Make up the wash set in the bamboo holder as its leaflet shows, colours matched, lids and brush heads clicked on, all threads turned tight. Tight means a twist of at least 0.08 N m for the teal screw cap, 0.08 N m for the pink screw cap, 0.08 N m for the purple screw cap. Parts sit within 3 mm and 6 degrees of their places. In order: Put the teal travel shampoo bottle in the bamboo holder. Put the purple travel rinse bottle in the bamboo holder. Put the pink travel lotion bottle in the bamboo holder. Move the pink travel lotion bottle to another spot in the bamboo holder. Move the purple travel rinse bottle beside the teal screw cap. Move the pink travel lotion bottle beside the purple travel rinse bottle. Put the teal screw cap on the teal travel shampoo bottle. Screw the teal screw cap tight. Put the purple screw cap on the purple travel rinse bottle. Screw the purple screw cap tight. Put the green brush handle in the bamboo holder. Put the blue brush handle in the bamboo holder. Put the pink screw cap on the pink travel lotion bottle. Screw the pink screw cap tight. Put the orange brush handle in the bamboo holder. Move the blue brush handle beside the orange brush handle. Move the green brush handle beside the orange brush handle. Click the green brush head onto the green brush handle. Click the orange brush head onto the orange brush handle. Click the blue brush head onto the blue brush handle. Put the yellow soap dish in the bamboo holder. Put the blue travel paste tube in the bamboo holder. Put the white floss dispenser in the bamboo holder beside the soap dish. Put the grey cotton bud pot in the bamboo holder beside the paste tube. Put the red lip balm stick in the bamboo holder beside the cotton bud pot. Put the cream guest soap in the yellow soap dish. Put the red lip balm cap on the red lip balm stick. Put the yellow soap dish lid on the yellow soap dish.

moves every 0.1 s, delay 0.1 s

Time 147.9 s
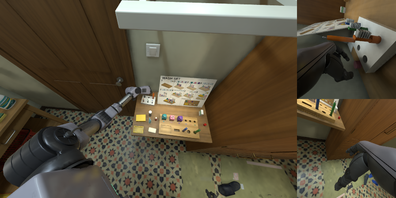C559 R578693196500600500571500571096t515488623i526605624m505606625r484606622l460602603e507634119 L499703392520572567402512516023t515480624i523428626m505457575r489460567l473463559e432643297 E545560

L503512501
L500512500499500501500
L500510500
L500507500
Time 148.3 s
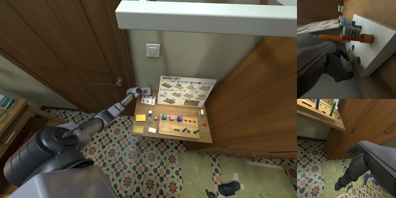C559 R578693196500600500571500571096t515488623i526605624m505606625r484606622l460602603e507634119 L501707392520572567402512516023t515480624i523428626m505457575r489460567l473463559e436642298 E545560

L500505500
hold
hold
hold
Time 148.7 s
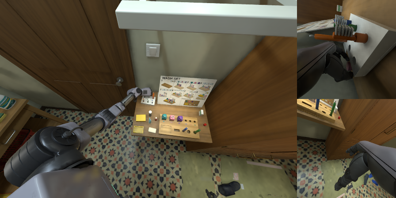C559 R578693196500600500571500571096t515488623i526605624m505606625r484606622l460602603e507634119 L501709392520572566402512516023t515480624i523428626m505457575r489460567l473463559e438642299 E545560

Lt500497500i500505500
Lt500495500i500506500
Lt500495500i500507500
Lt500495500i500507500
Lt500496500i500507500
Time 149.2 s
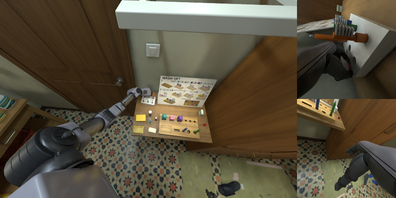C559 R578693196500600500571500571096t515488623i526605624m505606625r484606622l460602603e507634119 L501709392520572566402512516016t515476624i522434626m505457575r489460567l473463559e438642299 E545560

Lt500497499i500504498m500500499r500500499
Lt501490497i499510496m500500497r500500498l500500499
Lt502484495i499515494r500500497l500500497
Lt502482495i499516494m500500497r500500497
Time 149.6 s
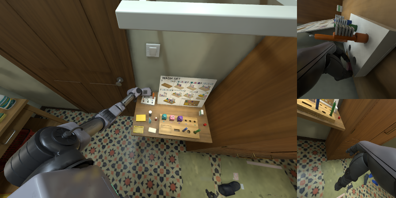C559 R578693196500600500571500571096t515488623i526605624m505606625r484606622l460602603e507634119 L501709392520572566402512516013t515475624i522437625m505457573r489460566l473463559e438642299 E545560

Li499516494m500500497r500500497l500500498
Lm500500497r500500497l500500498
Lt504484496m500500497r500500497l500500498
Lt505484496m500500497r500500497l500500498
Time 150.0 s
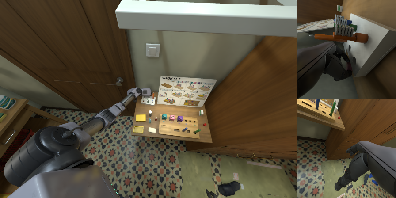C559 R578693196500600500571500571096t515488623i526605624m505606625r484606622l460602603e507634119 L501709392520572566402512516011t513473624i522437625m505456569r489460562l473462556e438642299 E545560

L499493500
L499481500m500500497r500499497l500499498
L496467498
L490455496
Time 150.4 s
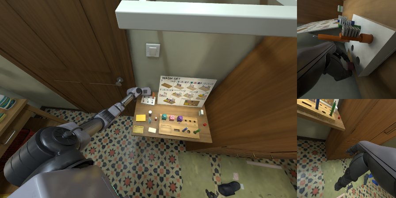C559 R578693196500600500571500571096t515488623i526605624m505606625r484606622l460602603e507634119 L501706392520572566402512516012t514474624i522437625m505456566r489460558l473462553e436642298 E545560

L485448492m500499498r500499499l500499499
L485445490
L488448486498496499500
L491453483495489499500r500499499l500499499
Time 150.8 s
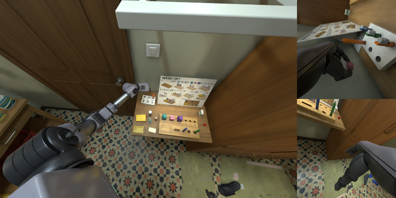C559 R578693196500600500571500571096t515488623i526605624m505606625r484606622l460602603e507634119 L496686389519572566402512516012t514474624i522437625m505456563r488458556l472461552e421642295 E545560

L495462481491479499500
L500472481487470498500
L504482482485465498500
L505487482485463498500
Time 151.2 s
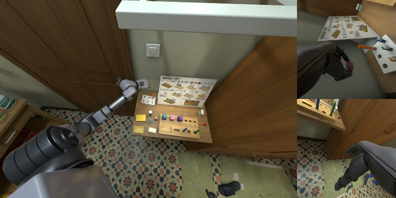C559 R578693196500600500571500571096t515488623i526605624m505606625r484606622l460602603e507634119 L493670382504580560402513489012t514474624i522437625m505455563r488457555l472460551e417644289 E545560

L505491483487468499500
L504494484490474500500
L503497489494484500500
L502499495497492500500
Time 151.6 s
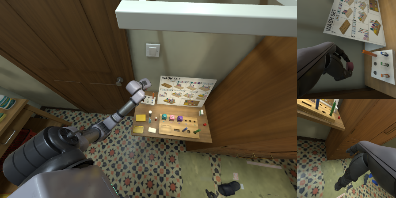C560 R578693196500600500571500570096t515488623i526605624m505606625r484606622l460602603e507634119 L494666374483590541417510445012t514474624i522437625m505455563r488457555l472460551e433650283 E545560

L501500499
hold
hold
hold
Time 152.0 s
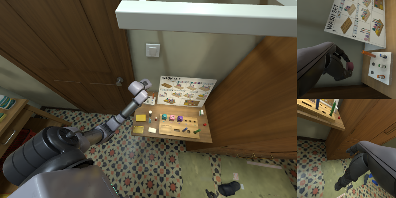C559 R578693196500600500571500571096t515488623i526605624m505606625r484606622l460602603e507634119 L494666372481591538421509439012t514474624i522437625m505455563r488457555l472460551e437650281 E545560

hold
L500501500
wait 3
B501496500
B502487500
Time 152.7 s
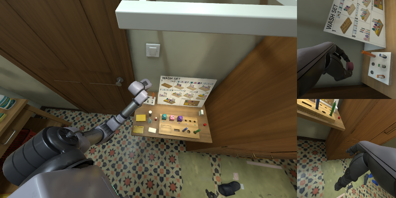C559 R578693196500600500571500571096t515488623i526605624m505606625r484606622l460602603e507634119 L494666372481591538421508439012t514474624i522437625m505455563r488457555l472460551e437650281 E545560

B505474500
L503501498t505483496 B507461500
B510451500
B511442500
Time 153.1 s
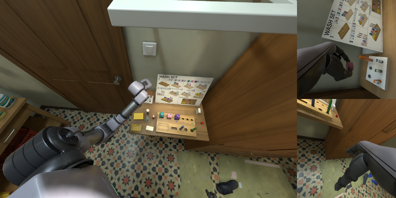C560 R578697191500600500572500569096t515488623i526605624m505606625r484606622l460602603e505638116 L497670369481591538420508441012t515474624i522437625m505455563r488457555l472460551e438655279 E545560

B512438500
B512434500
B512437500
B511443500
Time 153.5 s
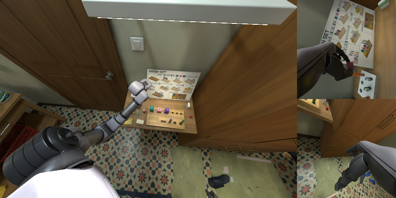C560 R580694194500600500571500571096t515488623i526605624m505606625r484606622l460602603e509636117 L496668370481591537421508439012t516474624i522437625m505455563r488457555l472460551e439652279 E545560

B509451501
B507461501
B505473500
B502488499
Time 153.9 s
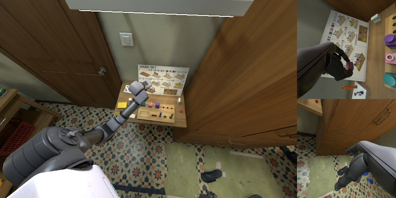C560 R581693193500600500571500570096t515488623i526605624m505606625r484606622l460602603e509634116 L498666370481591538421508440012t516474624i522437625m505455563r488457555l472460551e440651279 E545560

Lt502483495
hold
hold
hold
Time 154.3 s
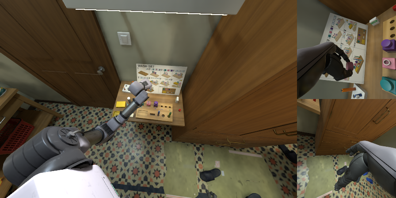C559 R573693197500600500572500569096t515488623i526605624m505606625r484606622l460602603e500634121 L492666375481591538420508440012t515473624i522437625m505455563r488457555l472460551e433650284 E545560

hold
hold
L502501496501493502500
L505501491501485504500
